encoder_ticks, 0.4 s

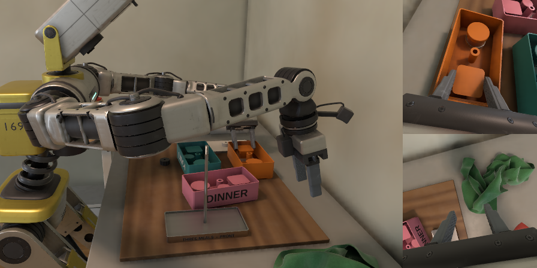R joints 106 51 -97 71 -88 85 20, 574 -360 984, 25 0 -97, 0 -100 0, 56. L joints 78 30 -81 43 -60 78 -83, 597 181 848, 1 -63 -78, -100 -1 0, 54. Torso joints 334. Base. Camera 260 -951 1310, 15 93 -34, 99 -15 2
3250,2624,949,2854,1052,3011,2276,56,2940,2393,1129,2540,1362,2934,1103,54,334,0,0,2048

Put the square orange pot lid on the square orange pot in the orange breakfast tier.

3250,2624,949,2853,1052,3011,2276,56,2939,2394,1129,2540,1362,2933,1102,69,334,0,0,2048
